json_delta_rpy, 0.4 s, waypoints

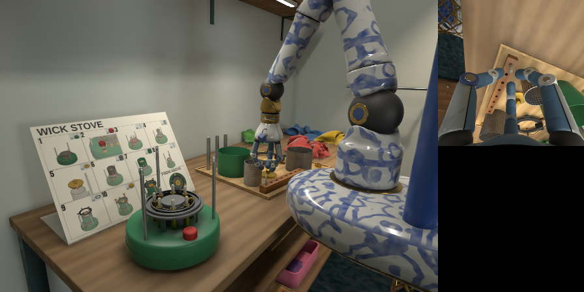R 360 -54 102, 1 0 -100, 97 -25 1, 21, tips 0 -22 146, 15 9 146, -15 9 146. Base. Camera -51 717 394, 60 -76 -25, -78 -63 1

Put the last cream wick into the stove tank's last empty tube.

{"arm": {"position": {"x": 0.5, "y": 0.2, "z": -12.4}, "grip": 0.16, "thumb": {"thumb_x": 0.0, "thumb_y": 1.9, "thumb_z": 0.7}, "index": {"index_x": 2.3, "index_y": 1.2, "index_z": 1.2}, "middle": {"middle_x": -2.2, "middle_y": 1.1, "middle_z": 1.1}}, "base": {"forward": 0.1, "left": 0.0, "turn_left": 0.0}}
